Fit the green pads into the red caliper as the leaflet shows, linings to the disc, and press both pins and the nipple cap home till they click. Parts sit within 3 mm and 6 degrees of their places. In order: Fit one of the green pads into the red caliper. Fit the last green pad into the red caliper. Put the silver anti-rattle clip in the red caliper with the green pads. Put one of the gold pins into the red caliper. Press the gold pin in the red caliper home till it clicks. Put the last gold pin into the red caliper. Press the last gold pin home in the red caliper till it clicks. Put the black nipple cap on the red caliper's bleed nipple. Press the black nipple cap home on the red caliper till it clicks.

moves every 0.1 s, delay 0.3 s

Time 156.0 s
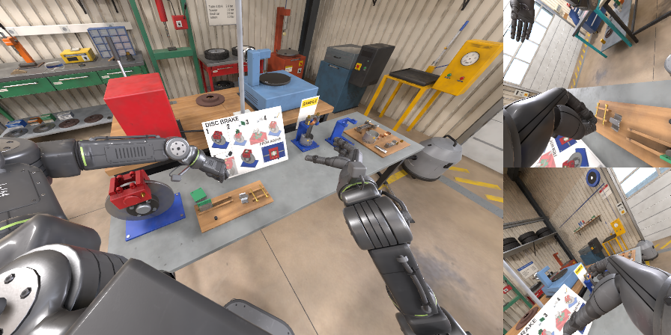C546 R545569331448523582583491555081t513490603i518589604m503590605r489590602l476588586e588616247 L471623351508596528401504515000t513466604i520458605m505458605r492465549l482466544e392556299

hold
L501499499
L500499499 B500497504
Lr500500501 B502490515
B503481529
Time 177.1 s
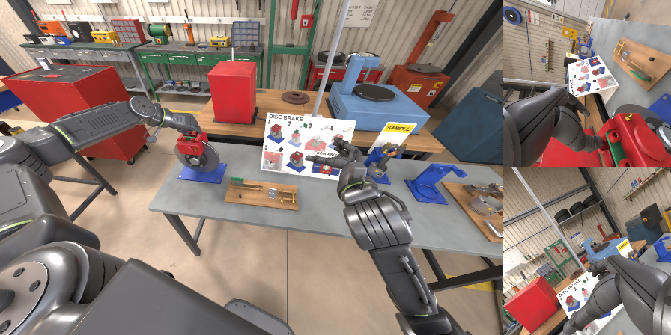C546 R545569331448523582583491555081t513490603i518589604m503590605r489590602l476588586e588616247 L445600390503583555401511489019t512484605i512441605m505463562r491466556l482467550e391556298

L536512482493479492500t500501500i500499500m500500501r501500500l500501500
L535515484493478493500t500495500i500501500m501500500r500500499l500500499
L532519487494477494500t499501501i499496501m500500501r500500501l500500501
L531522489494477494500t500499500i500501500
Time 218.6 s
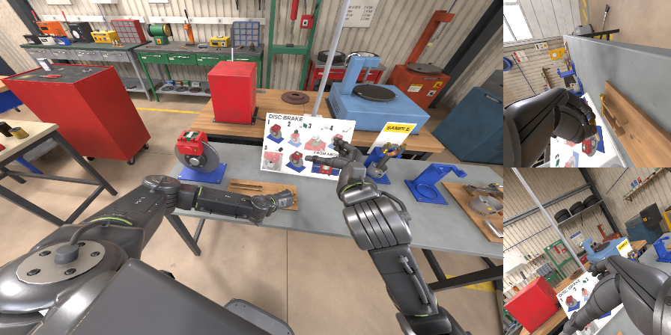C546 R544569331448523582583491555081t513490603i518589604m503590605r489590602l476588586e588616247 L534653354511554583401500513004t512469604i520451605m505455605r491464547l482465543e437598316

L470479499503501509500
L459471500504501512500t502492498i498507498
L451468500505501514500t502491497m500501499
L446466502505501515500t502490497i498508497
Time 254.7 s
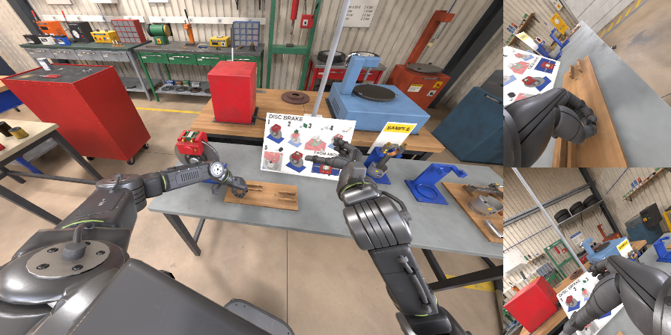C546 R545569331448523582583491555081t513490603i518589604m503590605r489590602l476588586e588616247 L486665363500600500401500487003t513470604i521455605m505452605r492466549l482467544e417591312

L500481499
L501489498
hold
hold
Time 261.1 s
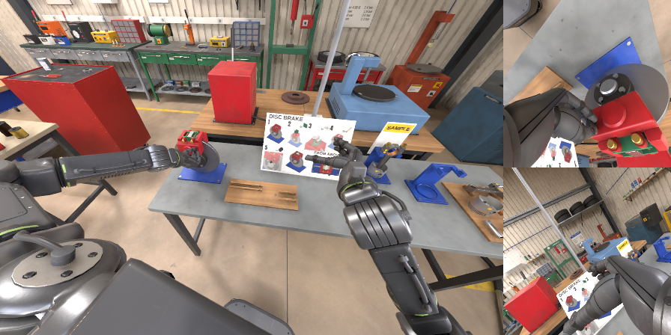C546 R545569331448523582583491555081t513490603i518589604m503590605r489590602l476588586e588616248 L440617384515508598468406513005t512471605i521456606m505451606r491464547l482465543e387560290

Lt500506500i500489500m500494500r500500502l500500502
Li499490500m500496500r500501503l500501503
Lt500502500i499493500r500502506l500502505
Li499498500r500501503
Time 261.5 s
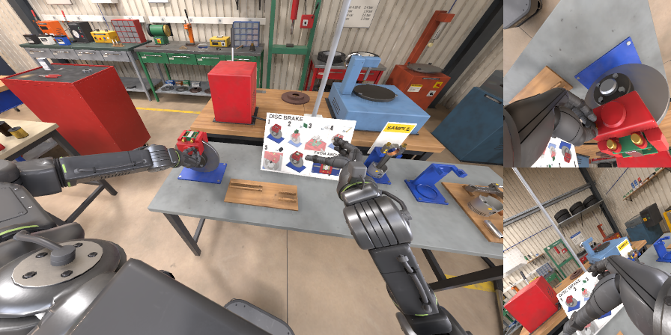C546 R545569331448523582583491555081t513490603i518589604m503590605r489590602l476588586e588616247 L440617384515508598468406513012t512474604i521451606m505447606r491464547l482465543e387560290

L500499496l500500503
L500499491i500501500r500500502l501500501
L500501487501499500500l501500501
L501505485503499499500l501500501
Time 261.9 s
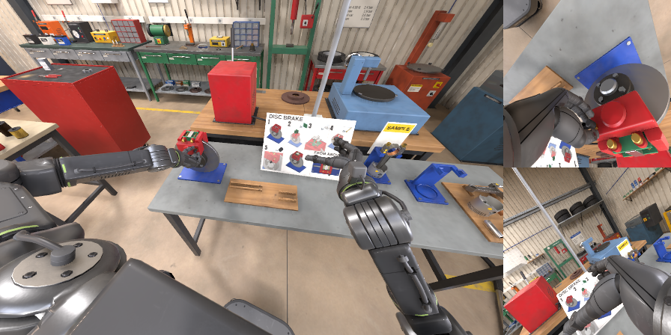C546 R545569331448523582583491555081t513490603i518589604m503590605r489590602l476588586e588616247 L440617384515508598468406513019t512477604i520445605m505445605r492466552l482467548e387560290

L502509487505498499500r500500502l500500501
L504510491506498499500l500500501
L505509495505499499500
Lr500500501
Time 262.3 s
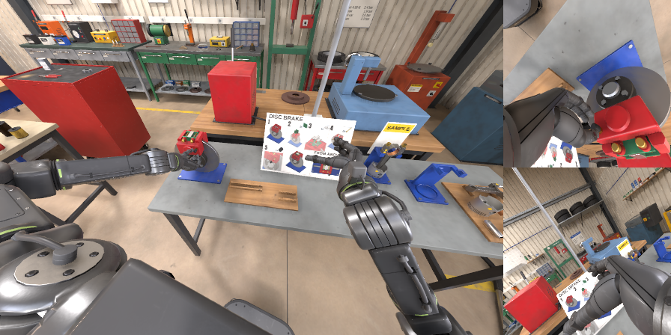C546 R545569331448523582583491555081t513490603i518589604m503590605r489590602l476588586e588616247 L440619380514505599467406510019t512477604i520445605m505445605r492466554l482467549e386559289

L502501498502500500500
hold
hold
hold
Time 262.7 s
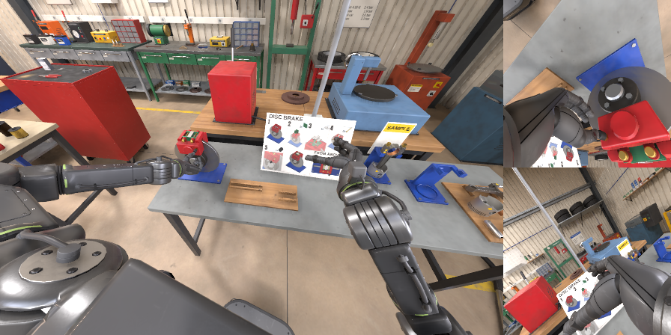C546 R545569331448523582583491555081t513490603i518589604m503590605r489590602l476588586e588616247 L441621379513501599466406505019t512477604i520445605m505445605r492466555l482467550e386561289

L501499501
L501499504
L502499505
L502500505
L502500505
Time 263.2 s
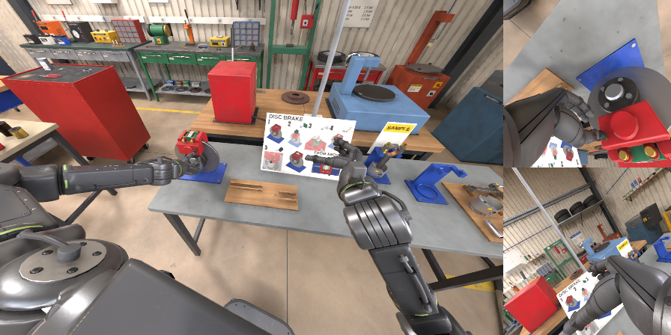C546 R545569331448523582583491555081t513490603i518589604m503590605r489590602l476588586e588616247 L441621379513500599466406505019t512477604i520445605m505445605r492466555l482467550e386561290

L502501506t500499500
L502501507
L502501507
Lt501498500
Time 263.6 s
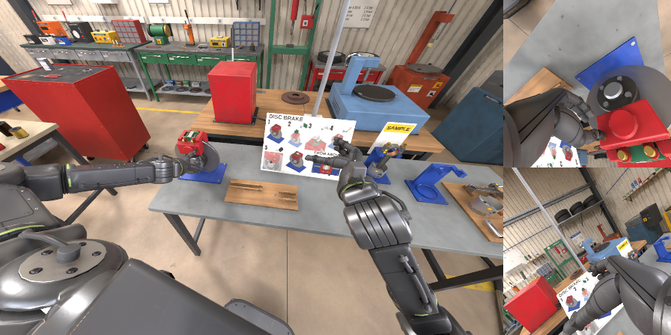C546 R545569331448523582583491555081t513490603i518589604m503590605r489590602l476588586e588616248 L442621381513500599466406504019t512477604i520445605m505445605r492466555l482467550e387562291

hold
hold
L501502502t500506501i500494500m500494500
L500502495t500513501i500488500m500488500
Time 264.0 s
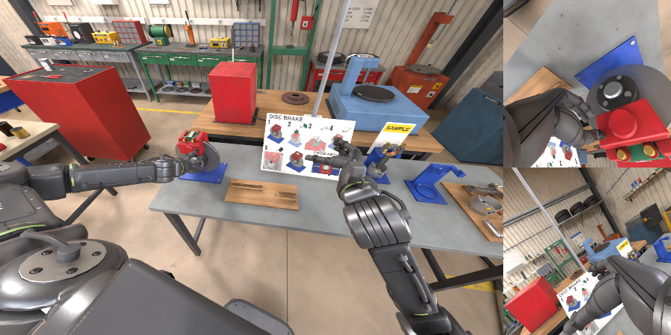C546 R545569332448523582583491555081t513490603i518589604m503590605r489590602l476588586e588616249 L442621382513499599466406504019t513477604i520445605m505445605r492466555l482467550e387562293

L499500483497500501500t500520500i500485500m500485500
L499496470495500501500t500520500
L500489461490500501500t500508500
L502484460485500502500t500499500
L505482465481500503500
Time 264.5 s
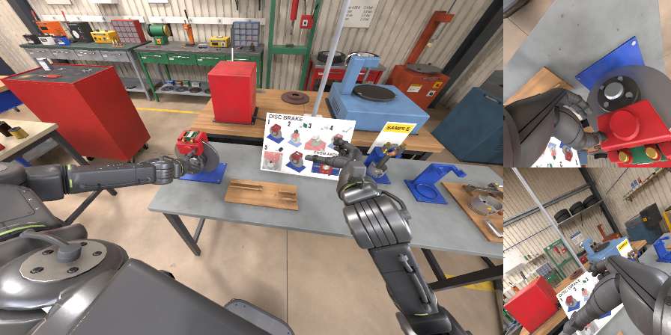C546 R545569331448523582583491555081t513490603i518589604m503590605r489590602l476588586e588616247 L441622378513501599467406506045t513490605i520433606m505432606r492466555l482467550e386560288

L508483470479500503500
L509483474479501503500
L508484476480501502500
L507487480484501502500
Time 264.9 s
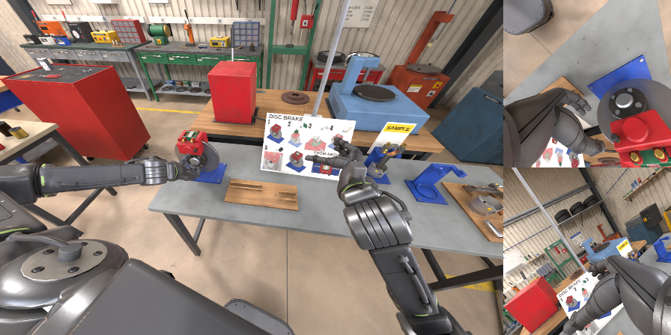C546 R545569331448523582583491555081t513490603i518589604m503590605r489590602l476588586e588616248 L442617366512518598469407521051t513493605i520430605m505429605r492466555l482467550e383554284

L505490485489501501500
L503494491
hold
L501499498
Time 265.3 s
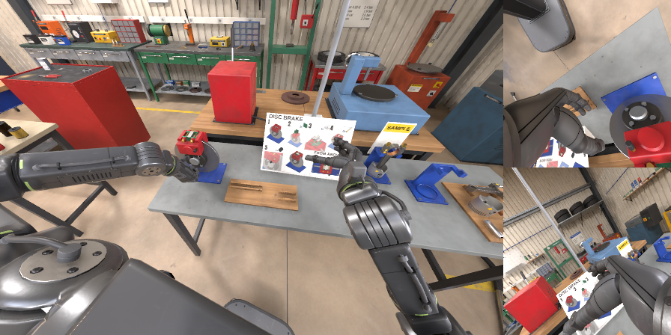C546 R545569331448523582583491555081t513490603i518589604m503590605r489590602l476588586e588616247 L445613358512539591471414541051t513493605i520430605m505429605r492466555l482467550e383551282

hold
hold
hold
hold
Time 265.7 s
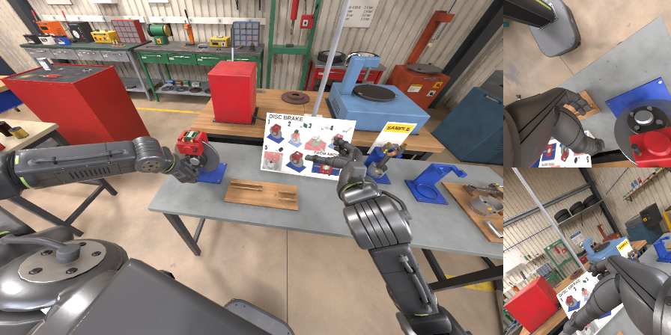C546 R545569331448523582583491555081t513490603i518589604m503590605r489590602l476588586e588616247 L445613357512542590471415544051t513493605i520430605m505429605r492466555l482467550e383551282

hold
hold
hold
hold
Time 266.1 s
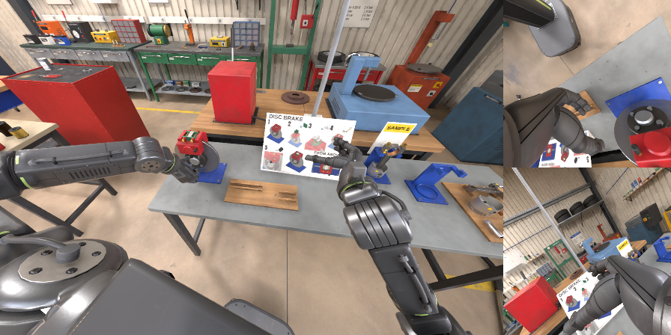C546 R545569331448523582583491555081t513490603i518589604m503590605r489590602l476588586e588616247 L445613357512542590471415544051t513493605i520430605m505429605r492466555l482467550e383551282

hold
hold
hold
hold
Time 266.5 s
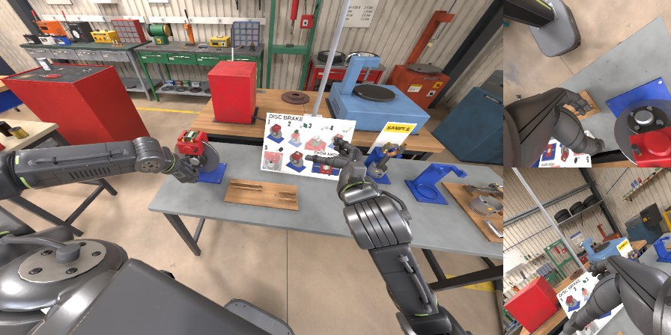C546 R545569331448523582583491555081t513490603i518589604m503590605r489590602l476588586e588616247 L445613357512542590471415544051t513493605i520430605m505429605r492466555l482467550e383551282

done
